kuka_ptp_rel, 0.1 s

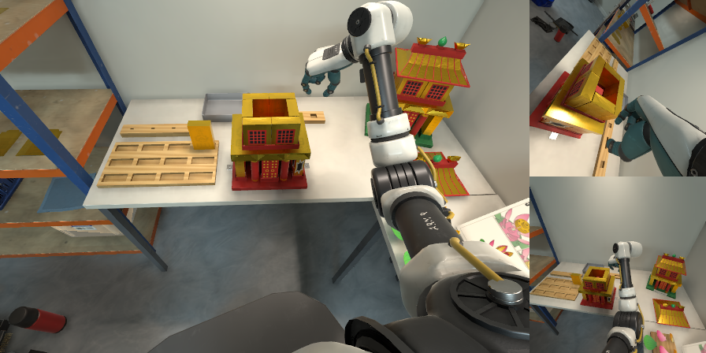R joints 47 34 90 55 -99 -52, 582 -383 297, 25 -17 -95, 56 83 0, 17, tips 15 24 124, 16 70 125, 6 44 74, -10 40 66, -22 39 60. Torso joints 339. Base. Camera 83 -33 692, 56 -23 -79, -36 -93 1

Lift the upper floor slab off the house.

PTP_REL {A1 1.11, A2 -3.23, A3 -0.72, A4 -1.34, A5 -1.61, A6 -2.71}
GRIP(17.7)
